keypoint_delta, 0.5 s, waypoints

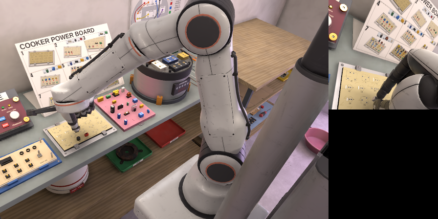R -223 713 713, 7 99 8, -27 -6 96, 0, tips 22 54 177, 23 79 178, 9 62 97, -14 58 87, -31 57 78. Base. Camera 780, 9 64 77, 99 -15 0

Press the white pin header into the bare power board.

R485517459494501507480501500t501505498i501496498m500500501r500500500l501500500 B500500500
